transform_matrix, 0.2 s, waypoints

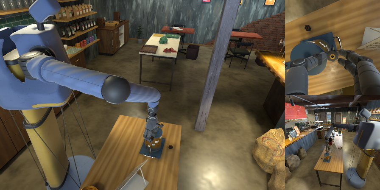R 750 -270 191, 2 -1 -100, -66 -75 0, 35, tips 0 -30 176, 15 28 178, -15 28 178. Base. Camera 585 -1206 1146, 8 84 -53, 100 -8 3
matrix: 0.754 -0.656 0.018 0.750 -0.656 -0.755 -0.015 -0.270 0.023 -0.001 -1.000 0.191; gripper: 0.035; thumb: 0.000 -0.030 0.176; index: 0.015 0.028 0.178; middle: -0.015 0.028 0.178
base: 0.000 0.000 0.000

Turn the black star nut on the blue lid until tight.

matrix: 0.958 -0.286 0.022 0.750 -0.285 -0.958 -0.013 -0.270 0.024 0.006 -1.000 0.190
